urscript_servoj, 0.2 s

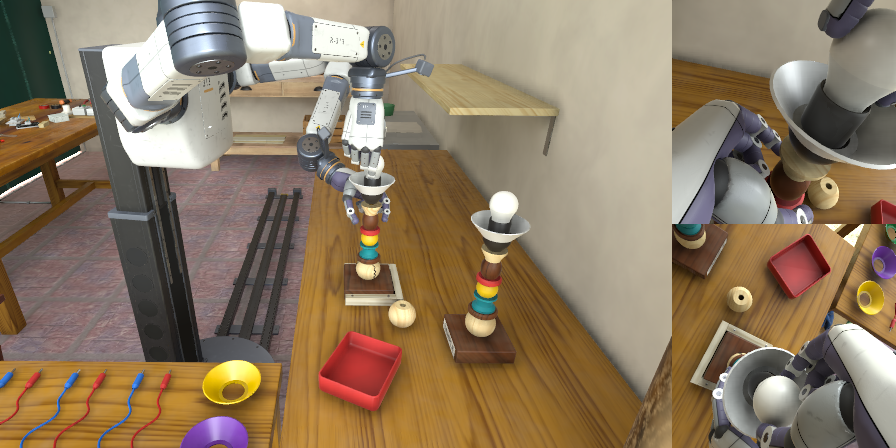R joints 121 39 -114 100 109 -89 145, 526 -166 304, 0 50 -87, 0 -87 -50, 25, tips 16 19 125, 15 74 126, 7 44 72, -10 41 64, -21 40 57. L joints 101 2 -127 107 14 -61 -172, 526 -159 179, 26 -78 -57, -95 -32 0, 32, tips 15 -14 124, 15 -79 125, 6 -44 74, -10 -40 66, -22 -39 60. Torso joints 743. Base. Camera 576 -1014 588, -13 89 -45, 99 15 1
servoj([2.1073, 0.6737, -1.9887, 1.7419, 1.8989, -1.5451, 2.5265]) # right
rq_move(189) # right
set_thumb([0.016, 0.019, 0.125]) # right
set_index([0.015, 0.074, 0.126]) # right
set_middle([0.007, 0.044, 0.072]) # right
set_ring([-0.010, 0.041, 0.064]) # right
set_little([-0.021, 0.040, 0.057]) # right
servoj([1.7565, 0.0264, -2.2125, 1.8729, 0.2376, -1.0717, -3.0103]) # left
rq_move(169) # left
set_thumb([0.015, -0.014, 0.124]) # left
set_index([0.015, -0.079, 0.125]) # left
set_middle([0.006, -0.044, 0.074]) # left
set_ring([-0.010, -0.040, 0.066]) # left
set_little([-0.022, -0.039, 0.060]) # left
set_torso([0.743])
set_base([0.000, 0.000, 0.0000])

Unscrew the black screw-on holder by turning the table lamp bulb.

servoj([2.0809, 0.6849, -1.9624, 1.7275, 1.8462, -1.5312, 2.1460]) # right
rq_move(229) # right
set_thumb([0.016, 0.035, 0.122]) # right
set_index([0.017, 0.058, 0.123]) # right
set_middle([0.007, 0.044, 0.069]) # right
set_ring([-0.010, 0.041, 0.061]) # right
set_little([-0.020, 0.040, 0.055]) # right
servoj([1.7531, 0.0259, -2.2143, 1.8710, 0.2339, -1.0718, -3.0089]) # left
set_little([-0.021, -0.039, 0.060]) # left
set_torso([0.744])
